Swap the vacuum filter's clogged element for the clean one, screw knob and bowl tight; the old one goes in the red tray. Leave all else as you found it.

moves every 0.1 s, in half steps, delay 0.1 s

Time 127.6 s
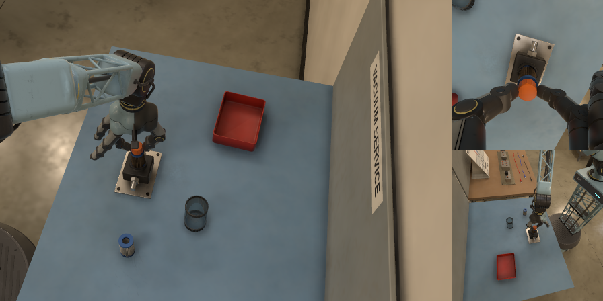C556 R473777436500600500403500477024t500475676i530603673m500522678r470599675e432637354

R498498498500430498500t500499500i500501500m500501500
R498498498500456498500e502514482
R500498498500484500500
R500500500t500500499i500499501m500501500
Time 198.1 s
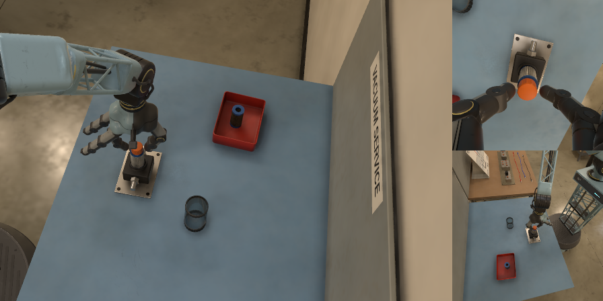C556 R473777436500600500402500480036t500469676i530623658m500529678r470624657e430630362

R500500500500452500500t500505500m500496500
Rt500505500m500496500
Rt500499500m500496500
Rt500499500m500496500
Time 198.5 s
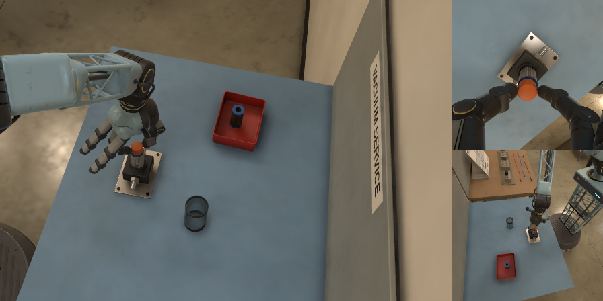C556 R473777436500600500412500453027t500474676i530623658m500524678r470624657e431632359

Rt500510497i500500499m500488496r500499501
R500500500500524500500t500523491i500497502m500471487r500496504
R500500500500556500500t500533485i500494505m500457476r500492507
R500500500500578500500i500493505m500458477r500491507
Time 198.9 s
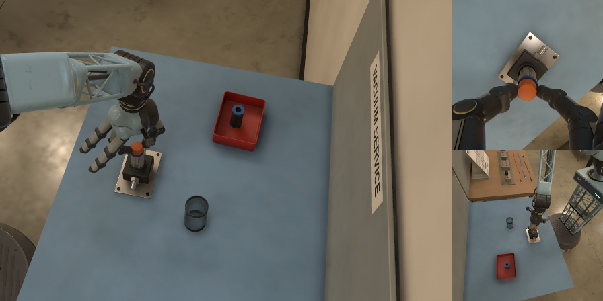C556 R473777436500600500406500465023t500475676i530618663m500522677r470622659e430630362

R498498500500586500500t500530486i500495504r500492506e491472532
R498498500500588500500t500529487i500496503m500459478r500492506
R498498500500592500500i500499501r500492505
R500498500500594500500i500499501m500460479r500492505
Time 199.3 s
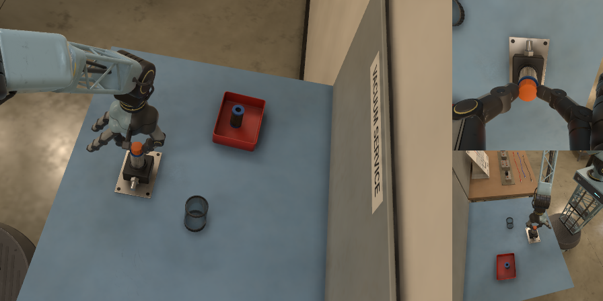C556 R473777436500600500405500530023t500476675i530610669m500522677r470612667e428624370

R500500500500592500500t500528487
R500498500500592500500r500493504
R498498500500594500500t500528488e485478544
R500500500500596500500
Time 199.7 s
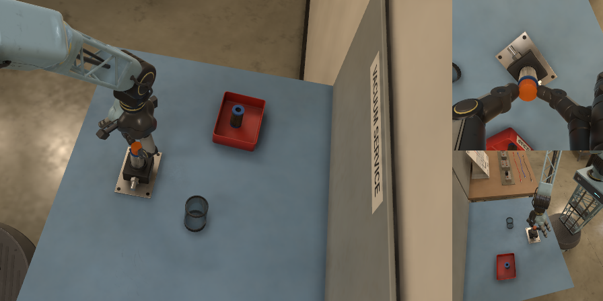C556 R473777436500600500448500585023t500476675i530607671m500522677r470603673e425618380

R500498500500596500500i500501499r500496502
R500498500500598500500
R500500500500602500500
R500500500500604502500
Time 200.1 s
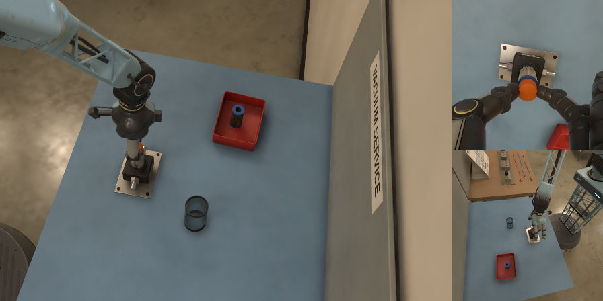C556 R473777436500600501520499598023t500476675i530604673m500522677r470599675e422614391

R500500500498604502500t500527488m500461480r500498501
R500500500498606500500
R500500500500606500500
R500500498500608500500
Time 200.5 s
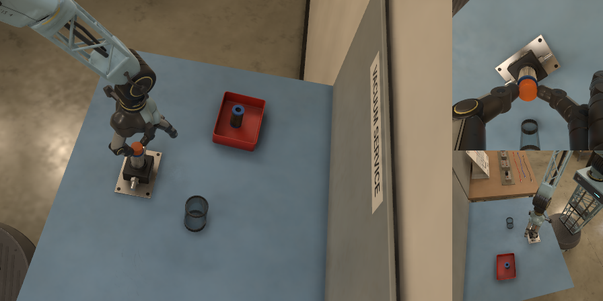C556 R473777436500600500585500553023t500476675i530603673m500522677r470597676e418611403

R500500498500610500500e485494550
R500500500498610500500
R500500498500612502500
R500500498500612500500
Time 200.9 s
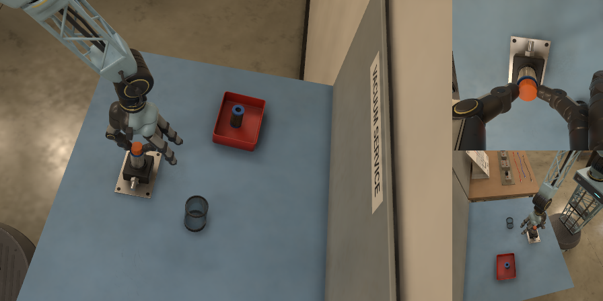C556 R473777436500600500596500472023t500476675i530603673m500522677r470597676e415610414

R500500498500612500500
R498500498500610500500
R498500498500610502500
R498500498498610502500
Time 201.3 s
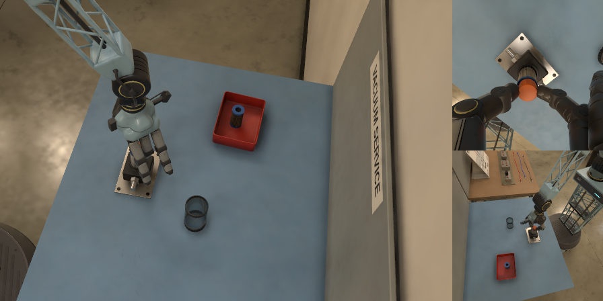C556 R473777436500600501542500409023t500476675i530603673m500522677r470597676e411611426

R498500500498608500500e483508554
R498500498500606500500
R498502498500606500500
R498500498500596500500
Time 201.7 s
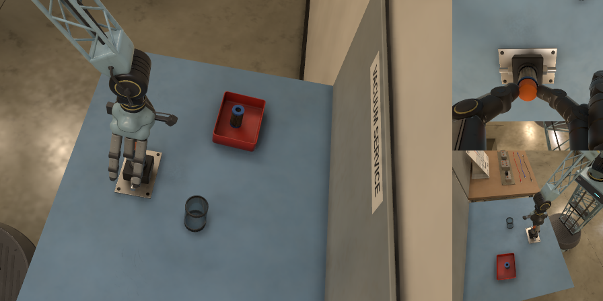C556 R473777436500600501461501408023t500476675i530603673m500522677r470597676e407613438

R498500500500576500500
R500502498500562500500
R500500498498558500500
R498500500498544500500
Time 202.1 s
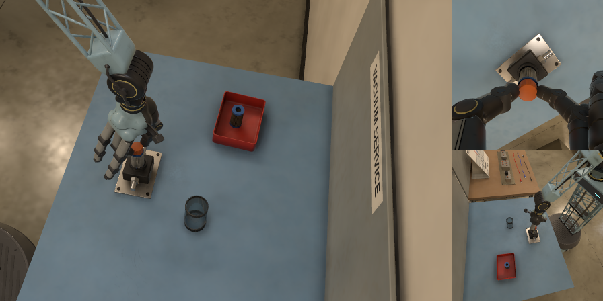C556 R473777436500600500417500444023t500476675i530603673m500522677r470597676e404615446

R498500500500520500500
hold
hold
R500498500500498500500t500514495i500502499m500479492
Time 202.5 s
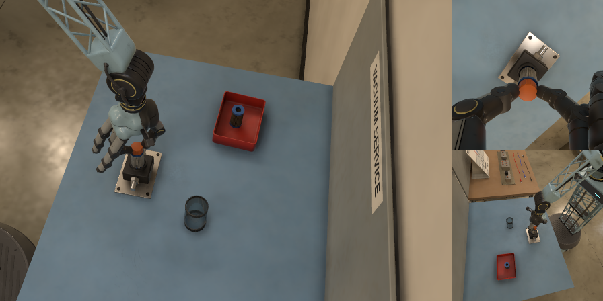C556 R473777436500600500410500457023t500476675i530603673m500522677r470597676e404616447

R500498498500496500500t500499500i500501500m500499500
Rm500501500
R498498500
Rt500500499i500499501
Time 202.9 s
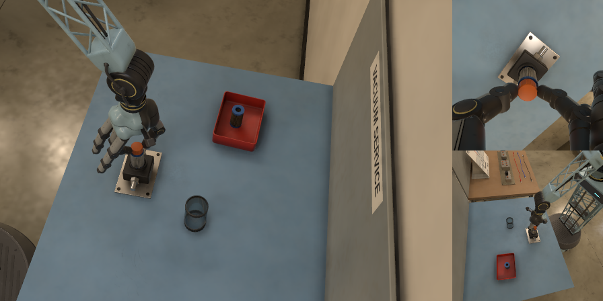C556 R473777436500600500411500455026t500474676i530603673m500524678r470597676e404616447

Ri500501499m500501500r500502499
Rt500496500i500503498m500505500r500505497
Rt500491500i500512492m500510500r500516491
Rt500489500i500514490r500516490
Rt500493500i500515489r500515490
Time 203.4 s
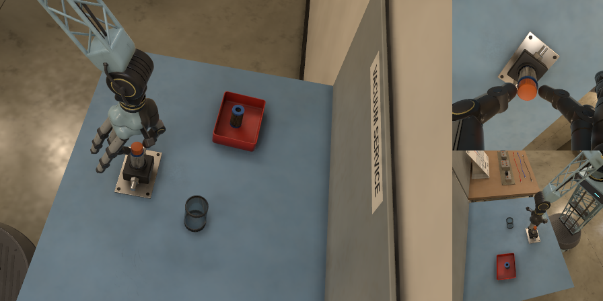C556 R473777436500600500411500455035t500470676i530607670m500528678r470603673e403615447

Ri500510492r500511492
R500494500500490500500t500498500i500509492m500503500r500510492
R502482498500474500500t500495500i500505496m500506500r500507494
R506470494500452500500t500492500i500503497m500509500
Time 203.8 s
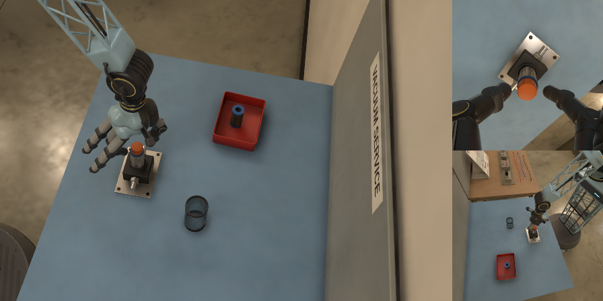C556 R473776436500600500413500450049t500463676i530622659m500535678r470621660e403614446

R512462490500424500500t500489500m500510500
R523464479500408500500t500489500m500511500r500501499
R535476469500404500500
R545488461500404500500t500495500m500504500
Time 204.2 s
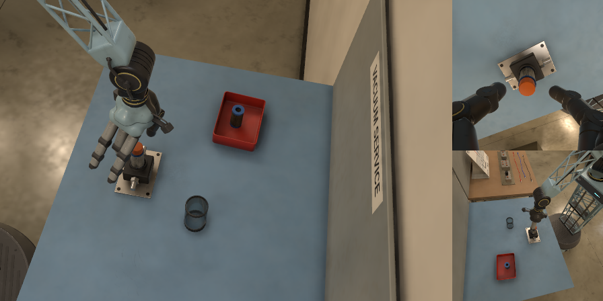C556 R476769433501600500448500415069t500453676i530624657m500545678r470624658e403609438

R551494455500406502500
R553498453502408502500
R555502451502408500500
R557504449502408498500
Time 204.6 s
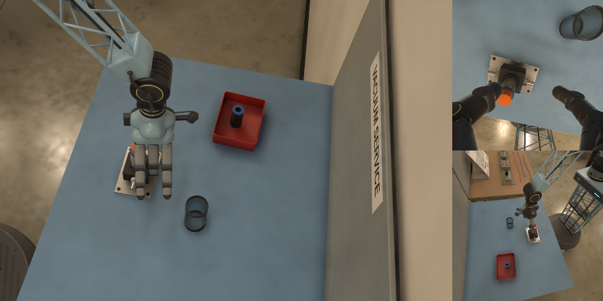C556 R488767423500600500526500404077t500449676i530624657m500549678r470624657e414611419

R557504449500408498500
R555506449500410500500
R555506449500410500500
R553508451502408500500
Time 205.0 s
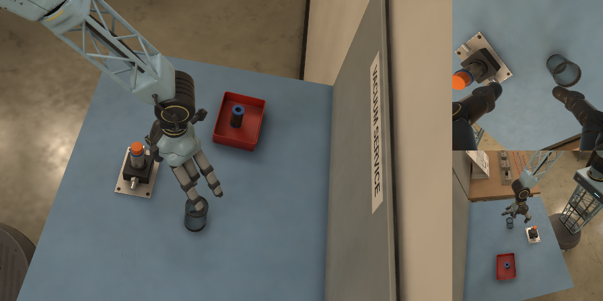C556 R499768413500600500578500437077t500449676i530624657m500549678r470624657e421614407

R551510455502408498500
R547516457500410498500
R539518467500420498500e526534437
R525516479500440500500e519526450
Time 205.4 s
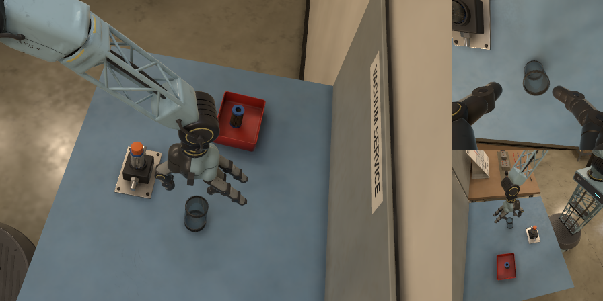C556 R511771402500600500599500510077t500449676i530624657m500549678r470624657e429623388

R512510488500466500500
R504504498500486498500
hold
hold
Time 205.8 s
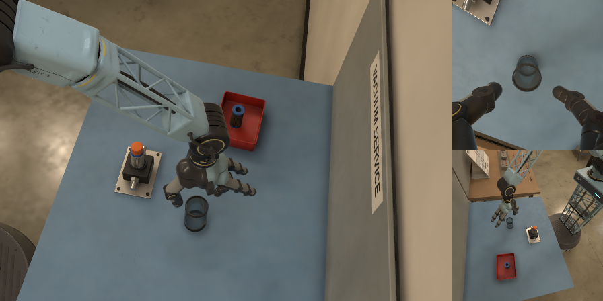C556 R514773400500600500594500533077t500449676i530624657m500549678r470624657e431625384

hold
R500516500
R498532500
R498548498
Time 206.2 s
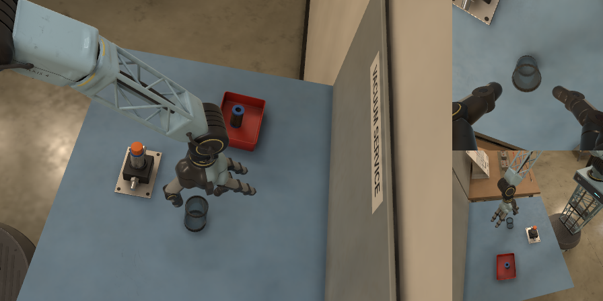C556 R514776400500600500595500533077t500449676i530624657m500549678r470624657e432627384

R498554498t500502500m500498500
R500542500t500501500m500499500
R498524500t500509500i500497502m500486499r500497502
R500508500t500501500i500501500m500499500r500500499
